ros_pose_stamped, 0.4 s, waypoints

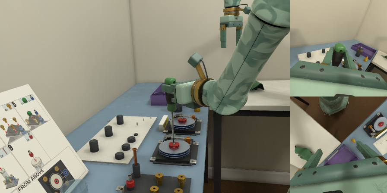R 435 -87 295, -1 2 -100, 15 99 2, 110. L 402 431 217, 94 -33 -6, -33 -94 1, 33. Base. Camera -6 1015 380, 64 -73 -25, -76 -64 -7
right_pose: {position: {x: 0.4348, y: -0.0874, z: 0.2948}, orientation: {x: -0.074, y: -0.997, z: -0.012, w: 0.008}}
right_gripper: {position: 0.1100}
left_pose: {position: {x: 0.4022, y: 0.4305, z: 0.2171}, orientation: {x: 0.718, y: -0.120, z: 0.676, w: 0.118}}
left_gripper: {position: 0.0327}
base: {forward: 0.0000, left: 0.0000, turn_left: 0.000}

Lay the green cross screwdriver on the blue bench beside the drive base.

right_pose: {position: {x: 0.4341, y: -0.0883, z: 0.2951}, orientation: {x: -0.074, y: -0.997, z: -0.012, w: 0.007}}
left_pose: {position: {x: 0.4165, y: 0.4456, z: 0.2378}, orientation: {x: 0.796, y: 0.006, z: 0.605, w: -0.004}}
left_gripper: {position: 0.0000}
base: {forward: -0.0001, left: 0.0000, turn_left: 0.000}
